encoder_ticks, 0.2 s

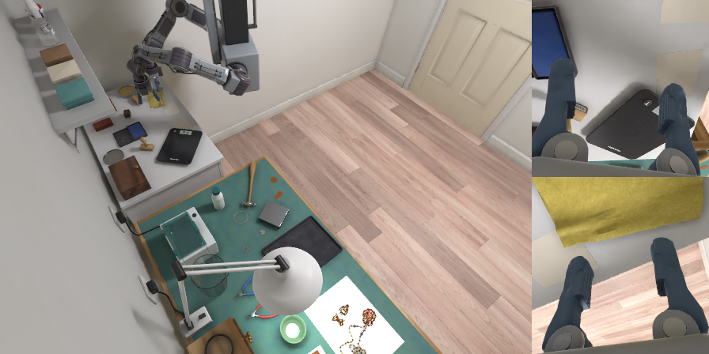R joints 136 -3 26 92 22 -45 1, 429 -99 145, -1 0 -100, 9 -100 0, 49. L joints 125 -1 50 63 70 -49 -119, 463 87 204, 0 0 -100, -100 0 0, 70. Torso joints 486. Base. Camera 214 1382 1182, -15 -57 -81, -97 26 -1
3597,2010,2345,3092,2297,1538,2056,49,3471,2032,2617,2770,2845,1489,691,70,486,0,0,2048

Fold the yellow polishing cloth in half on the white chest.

3531,1999,2328,3065,2291,1587,2063,35,3471,2032,2617,2770,2845,1489,691,70,486,0,0,2048
